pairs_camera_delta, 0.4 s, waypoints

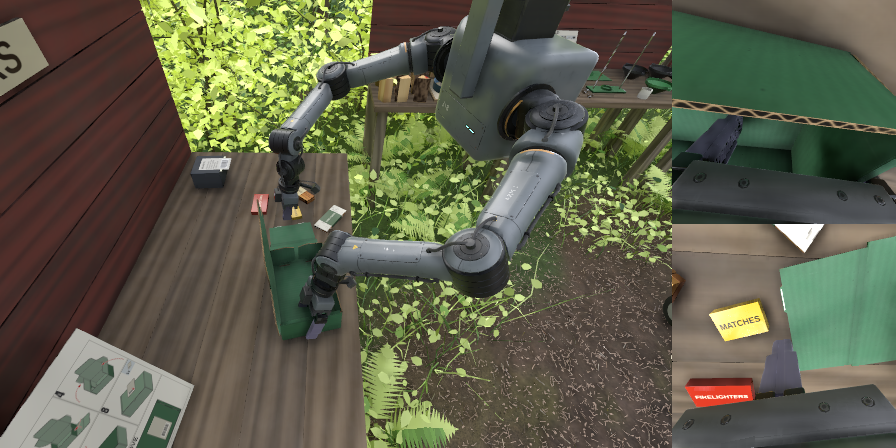R -172 -28 1160, -15 72 68, 24 70 -68, 0. L -77 259 908, -34 77 54, 28 63 -73, 93. Base. Camera 855, 2 -70 -72

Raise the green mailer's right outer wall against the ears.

R: position x=-4 y=+18 z=+21 rotation rx=+0.0 ry=-0.1 rz=+0.0 | L: position x=+6 y=+8 z=+12 rotation rx=-1.4 ry=+0.8 rz=-0.7 grip=+1 | base forward=+0 left=+0 turn_left=+0.0
